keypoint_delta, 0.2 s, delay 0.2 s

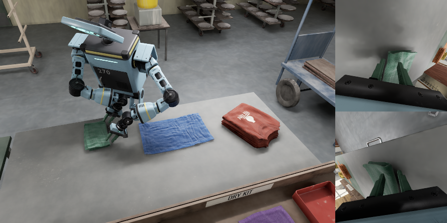R -411 1163 1210, -59 78 -20, 74 63 24, 34. L -356 1164 1027, -60 77 -20, -74 -63 -23, 34. Base. Camera 2004, 2 66 75, 100 -3 0

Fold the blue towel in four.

R481436493532539511565525522 L480437494533538510566524521 B500500500
